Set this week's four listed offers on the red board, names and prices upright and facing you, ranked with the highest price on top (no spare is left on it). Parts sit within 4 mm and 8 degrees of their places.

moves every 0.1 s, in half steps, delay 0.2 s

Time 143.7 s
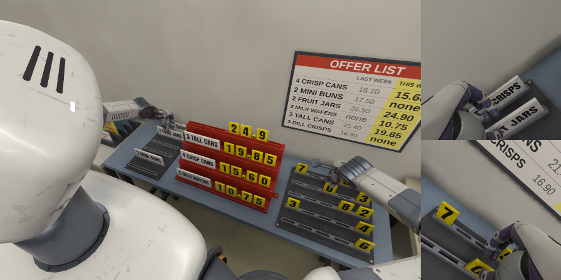C542 R602673375501600503544496590016t515531625i524562626m507563625r490540566l478539559e594591276 L434674469502600503456503410017t515469624i523438626m506437626r490460566l479461559e376594386

R500506500t500506500i499493500m500494500 L500506500t500496500i500506500m500506500
Rt500506500m500494500 Lt500496500i500506500m500506500
Rt500501500i500498499m500494500 Lt500495500m500506500
Rt500506498i499494498m499499499 Lt500496499i499504499m500501499
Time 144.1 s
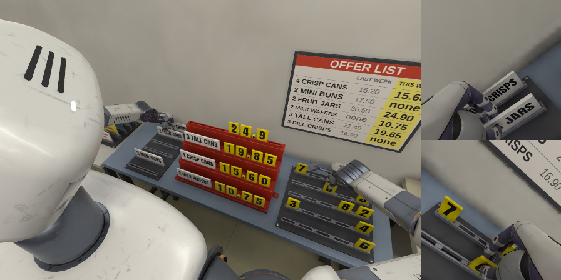C542 R602676375501600503544496590005t515537625i524555627m507557626r490540566l478539559e594593276 L434677469502600503456503410006t515465624i524445626m506443626r490460566l479461559e378596386

Rt501510497i499494498m499498498r500500498l501500498 Lt501489496i498506497m500503497r500500498l500500498
R500500500r500500497 L500500500t502483493i498508496m499506496r500500497
R500492500t501511497l501500497 L500490500t502482493i498509496m499507496l501500497
R500476500r500500497 L500474500i498511496m499508497r500500497
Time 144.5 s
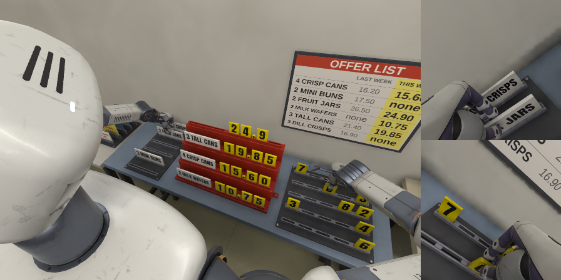C542 R602676375501600503544496590002t515535626i524552626m506554625r490540565l478539559e594593276 L435677469502600503456504410003t515464625i524447626m507446625r490460566l479461559e378596386

R500450500r500500497l500500498 L500450500m499508496r500500497l501499498
R497430500500500500500 L500434497l500500498
R491422502i500498499r500501498l500501498 L505426496r500500497l500500498
R480424507 L516428491
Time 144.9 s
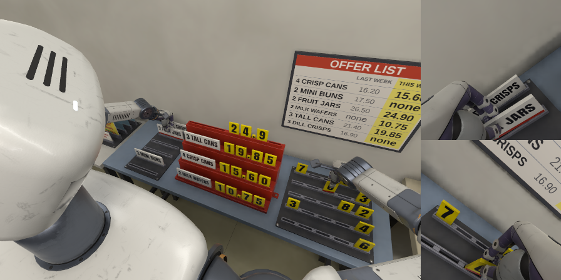C542 R602671375501600503544496590002t514536626i524551626m506555625r490540562l479539556e594591275 L435672469502600503456504410001t515463624i525447626m506446625r490460562l479460556e376594385

R459426517 L540430479501500502500r500499497l500500498
R440426525e500468518 L561432467
R425426529500500500500 L574434458501500502500r500499498l500499498e508470506
R424426531 L575436455501500502500e515464508
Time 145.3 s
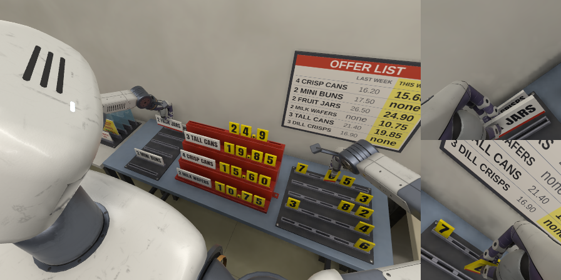C542 R597655376502600503544496590002t514536626i524551626m506555625r490541560l479540554e595585273 L438657467502600504456504410001t515463624i525448626m505446625r490460559l479460554e373588385

R422426532 L577434455r499499498
R421428530500500500500 L577436455503500503500
R421432530 L577438455l500499499
R422432532502500499500t503511497r500501499 L578436452503502500500r500498499
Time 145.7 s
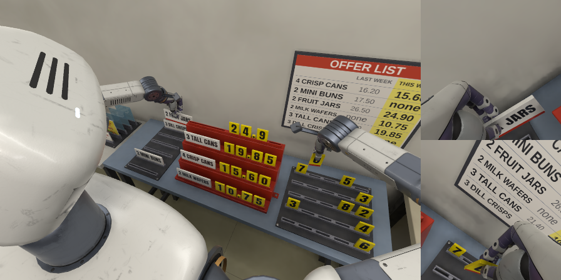C542 R582640383502600504545496589002t514536626i524550626m506555625r490541560l479540554e594578280 L454643458501600505456505410001t515463624i525448626m505446625r490459557l479459552e376582386

R418436533 L575440447503502500500
R415446533 L571442442503500503500e542470512
R418466533 L568450432503500503500e540470510
R431490530 L563460426e535472507
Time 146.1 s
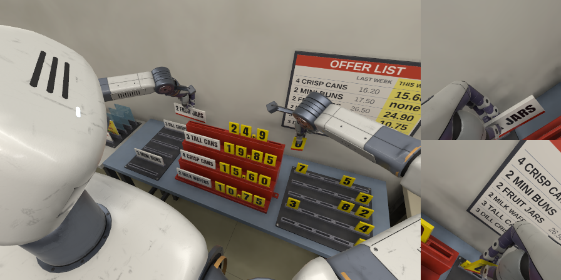C542 R565626389503600505545495589002t514536626i524551626m506555625r490542559l479540554e590572290 L470630448500600508456507411001t515463624i525448626m505446625r490457556l478458551e383577389

R453506522 L554472425i496511496e531478505
R477514509 L542484435
R491512502 L528498458
R497506500 L515512477
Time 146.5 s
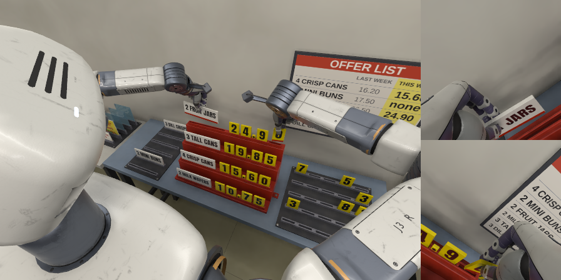C542 R550622395503600504545495589002t514536626i524551626m506555625r490542559l479540554e585570301 L483622433499600509456507411001t515463624i524448626m505446625r490457556l478458551e390571391

L505512490
hold
hold
L500500500
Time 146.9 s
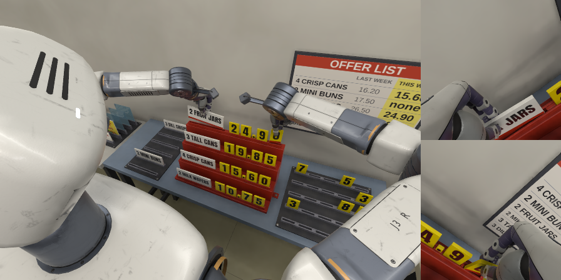C542 R549623396502600505545495589002t514536626i524551626m506555625r490542559l479540554e584570302 L487622426498600509456507411001t515463624i523448626m505447625r490457556l478458551e393572391

hold
R500500500500504500500 L500502500500498497500i498511495m500507497
R501500502497512500500 L501506502500494494500
R501500504494518500500 L500508500500492494500
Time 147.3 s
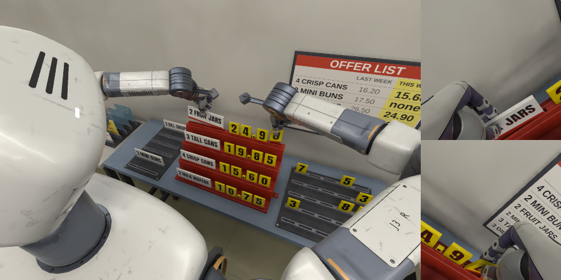C542 R549623396502600505545495589002t514536626i524551626m506555625r490542559l479540554e584570302 L487622426498600509456507411001t515463624i523448626m505447625r490457556l478458551e393572391

R501500504494520500500 L500508500
R500500503494520500500 L500506500
R501500502494522500500 L500506500
R500500503496516498500 L500508500
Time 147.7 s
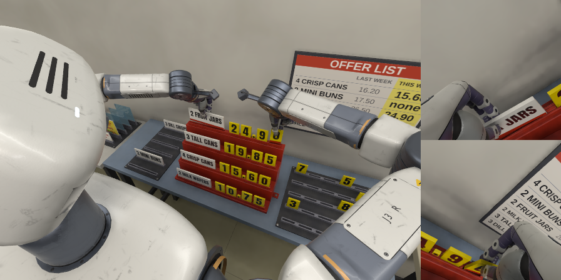C542 R550624396503600501556498583002t514536626i524551626m506555625r490542559l479540554e582570305 L487624427501600509460509409001t515463624i524448626m506446626r490457556l478458551e393573392

R501502502499508498500 L500510500
R500504500 L502510499
R502508499 L503508497
R500512500 L503508497
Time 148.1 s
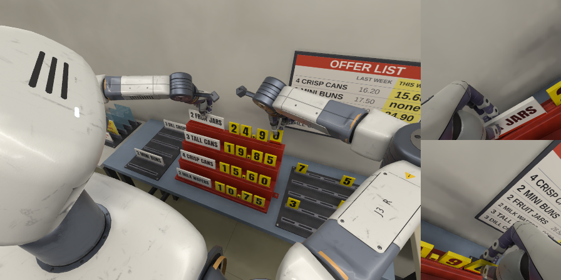C542 R550624396504600498563499577002t514536626i524551626m506555625r490542559l479540554e580569309 L487626427501600509460509409001t515463624i524448626m506446626r490457556l478458551e393574392

R500516500 L500512500499500498500
R500516503 L498514501499500496500t504483494i496511495
R500514503 L497518503496500495500
R500510503 L494520502496500495500
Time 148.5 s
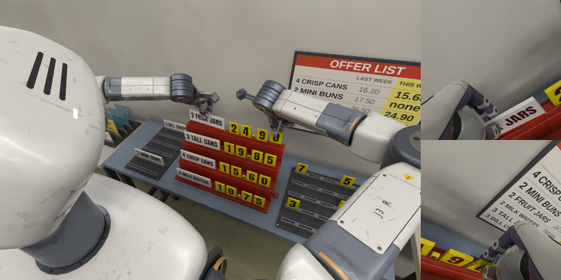C542 R550626396504600499563499578002t514536626i524551626m506555625r490542559l479540554e580570309 L488626426502600509460509409001t514463624i524448626m506446625r490457556l478458551e393574392

R501506502 L494520502
L494522502497500500500
L495520504497500500500
L495520504
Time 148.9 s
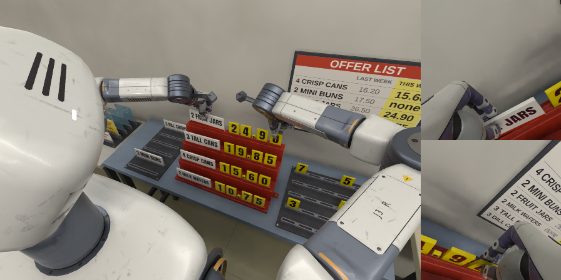C542 R550628396504600499563499577002t514536626i524551626m506555625r490542559l479540554e580571309 L488626426506599508460510409001t514463624i522448625m506446625r490457556l478458551e392575391

Li499510496
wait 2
L497512503
L497506503
L497498503498498504500
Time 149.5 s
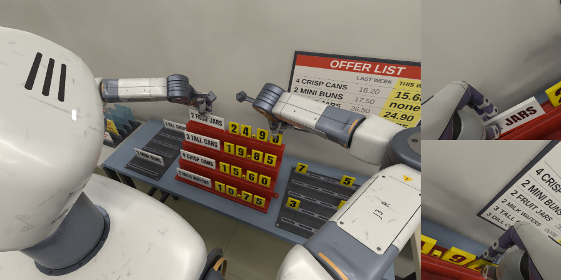C542 R550628396504600499563499577002t514536626i524551626m506555625r490542559l479540554e580571309 L487627426507599508460510409001t515463624i524448625m506446625r490457556l478458551e391576391

L498488501500494506500
L503482500502492506500e518482503
L504482499504490507500e521480503
L502490499i497511496m500508496e514486501
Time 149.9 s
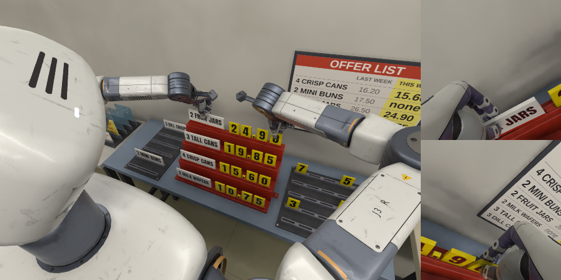C542 R550628396504600498563499577002t514536626i524550626m506555625r490542559l479540554e580571309 L487625427504600507462508408001t515463624i524448626m506446626r490457556l478458551e392575391

hold
hold
hold
hold
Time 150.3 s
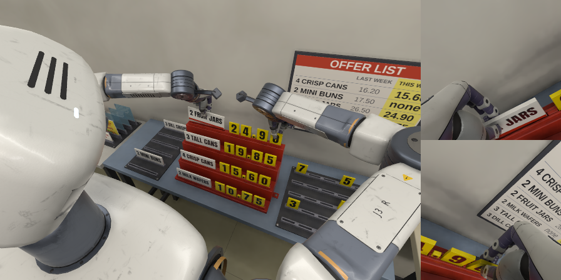C542 R550628396504600499563499577002t514536626i524550626m506555625r490542559l479540554e580571309 L487623426501600509465508407001t515463624i525449626m507446626r490457556l478458551e395572392

L501502502500498500500
L500504503500496497500
L498506501
L498506501
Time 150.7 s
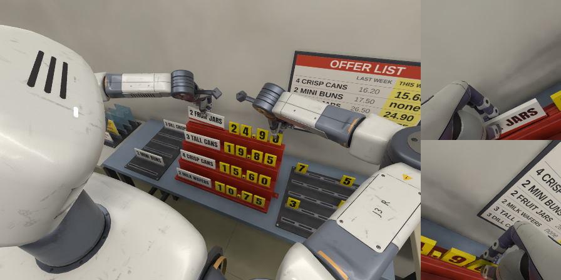C542 R550628396504600499563499577002t514536626i524550626m506555625r490542559l479540554e580571309 L487623427501600509466509406001t515463624i525449626m507446626r490457556l478458551e395572392

L500506500
L500508500
L502510499
L503510500
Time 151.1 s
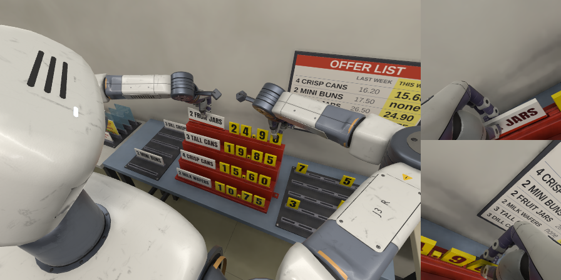C542 R550628396504600499563499577002t514536626i524550626m506555625r490542559l479540554e580571309 L487625427502600509467509406001t515463624i525449626m507446626r490457556l478458551e394573392

L503508500
L503508500
L500508500t504482494i496511495
L498510501499500496500
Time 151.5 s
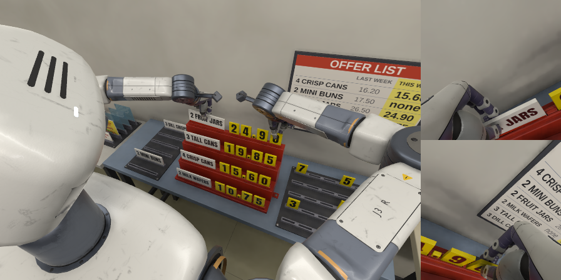C542 R550628396504600499563499577002t514536626i524550626m506555625r490542559l479540554e580571309 L487627427502600509467509406001t515463624i525449626m507446626r490457556l478458551e395574392

L497510503498500494500
L497508503498500494500
L498506501
L498504501497500497500
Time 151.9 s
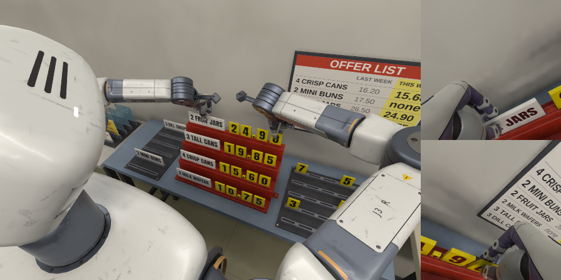C542 R550628396504600499563499577002t514536625i524551626m506555625r490542559l479540554e580571309 L487629427504600508467509406001t515463624i524449626m507446626r490457556l478458551e394575392

L498502501
hold
hold
hold
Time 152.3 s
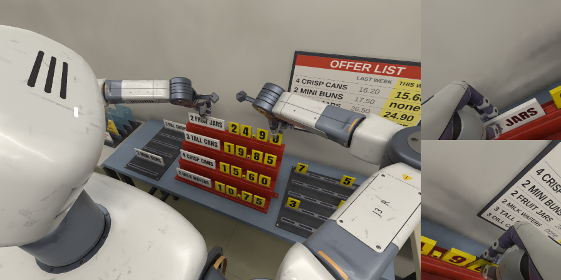C542 R550628396504600499563499577002t514536626i524551626m506555625r490542559l479540554e580571309 L487629427506600507467508406001t515463624i524449626m507446626r490457556l478458551e392576392

hold
L500502500
L500504500
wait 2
R500500500t502506499m500498499 L500502500t502491497i498505498m499504498
Rt499500500i500501500m500499500 L499500498t500501500i500501500m500501500
R499494498t500498500i500503501m500502500 L500496497t500502500i500498500m500498500
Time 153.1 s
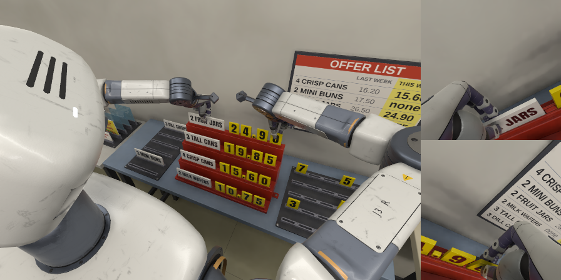C542 R550628396504600499563499577002t514536626i524551626m506555625r490542559l479540554e580571309 L487629427506600507467508406001t515463624i524449626m507446626r490457556l478458551e392576392

R497488497t500496500i501507502m500505500 L499488496t500504500i501494501m500496500
R496470493t501492499i500514500m500511500r500500502l500500501 L498468494t500509500i500487500m500488500r500501502l500501501
R496454483500498500500t501483499i500522500m500517500r500499504l500500502 L491450489t500519500i500480500m500480500r500503503l500501503
R495452460500492503500t501487499i500517499m500515500r500499505 L476448475498502501500t500513500i499485500m500484500r500501505l500501503e474468491
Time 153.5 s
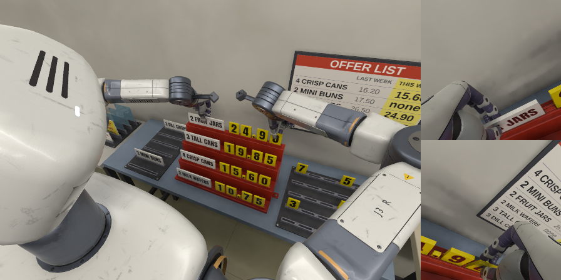C542 R549626396504600498563499577009t514533626i524555627m506558625r490542559l479540554e580570309 L486628426506600506467508406008t515467625i524445626m507443626r490457556l478458551e392576392

R497460437500486503500i500513499m500509500r500499504l500500502 L459460461497506503500i500489499r500501503l501501506
R498466415501480504500t501498499i499504499 L439468447495510507500r500499505l501501505
R496468403501476504500r500500502l500500502 L427470439492514509500r500501505
R495474402500478503500 L424474439491514508500r500501505l500501502
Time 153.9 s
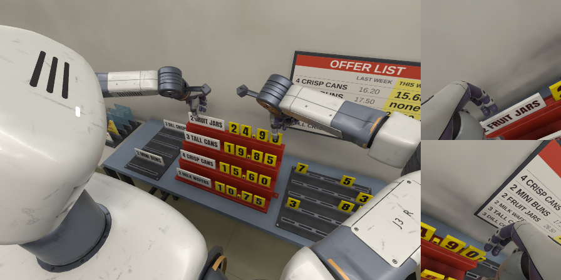C542 R548617386502600499558499582040t515519625i524574626m506574625r490540564l478540556e584566302 L480618420505600505465507407040t515481625i524427626m507426626r490459560l478460556e387571390

R496476415500482503500 L431478443492512506500
R498484439500490503500l500499501 L449484459l500500501
R500490463l501499502 L468492475
R500496484l500499501 L487498490
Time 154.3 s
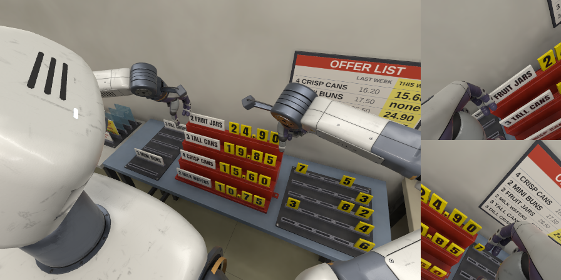C542 R548611367500600501545499589040t515519624i523574625m506574625r490541566l478540558e591566284 L465613408501600501456501410041t515481625i524425625m507425626r490460566l478461559e372570384

hold
hold
Rl501500500
hold
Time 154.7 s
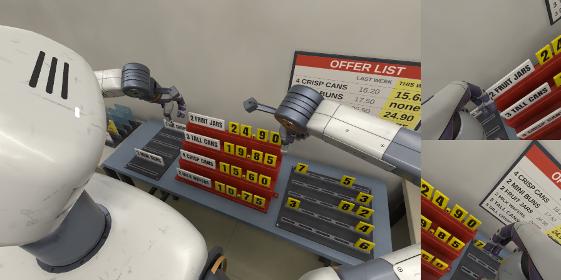C542 R547610364500600500545500589040t515519624i523574625m506574625r490541566l478539559e593566279 L462612406500600500456500410041t515481625i524425625m507425626r490460566l478461559e368570382

hold
hold
hold
hold
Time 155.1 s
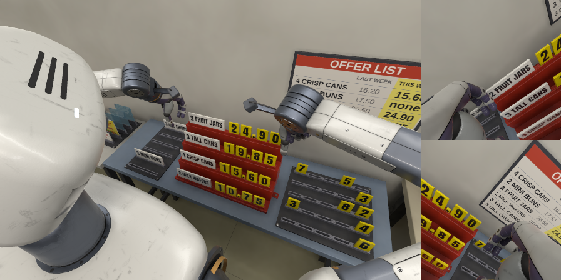C542 R547610364500600500545500589040t515519624i523574625m506574625r491541566l479539559e593566279 L462612405500600500456500410041t515481625i524425625m507425626r490460566l478461559e368570382

hold
hold
hold
hold
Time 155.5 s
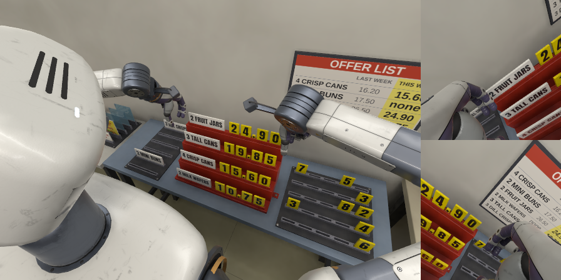C542 R547610364500600500545500589040t515519624i523574625m506574625r491541566l479539559e593566279 L462612406500600500456500410041t515481625i524425625m507425626r490460566l478461559e368570382

hold
hold
hold
hold
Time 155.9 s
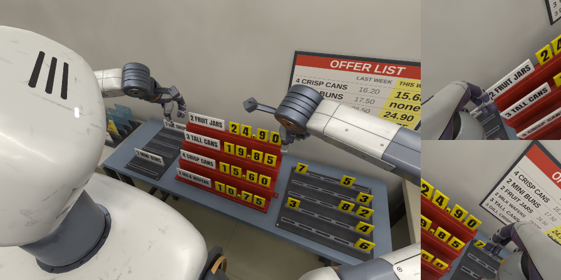C542 R547610364500600500545500589040t515519624i523574625m506574625r491541566l479539559e593566279 L462612406500600500456500410041t515481625i524425625m507425626r490460566l478461559e368570382

done
